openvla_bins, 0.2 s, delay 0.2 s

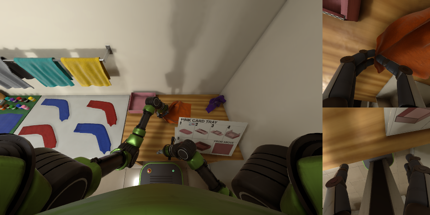R 51 310 704, 0 54 84, 99 14 -9, 126, tips 0 -75 146, 12 74 147, -12 74 147. L 12 69 915, 1 53 85, 97 -20 12, 0, tips 0 8 142, 12 -8 144, -12 -9 145. Base. Head 0 57. Camera 869, 0 -54 -84

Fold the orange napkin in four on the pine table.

128 128 128 128 128 128 255 128 128 128 128 128 128 128 128 128 105 140 121 128 123 120 0 128 128 128 128 128 128 128 128 128 128 128 128 128 128
